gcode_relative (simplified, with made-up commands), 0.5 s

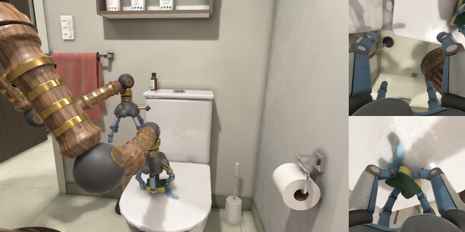R 603 -215 26, 19 9 -98, -60 80 -4, 62, tips 0 -41 178, 30 0 176, 2 41 178, -37 0 178. L 672 65 186, 0 0 -100, 0 -100 0, 195, tips 0 110 179, 110 0 179, 0 -110 179, -110 0 179. Camera -31 -866 592, 73 63 -25, 65 -76 1

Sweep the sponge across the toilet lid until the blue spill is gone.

T1 G91 G1 X37.3 Y28.9 Z16.3 A0.0 B0.0 C0.0 S47.3
T2 G91 G1 X0.0 Y0.1 Z0.0
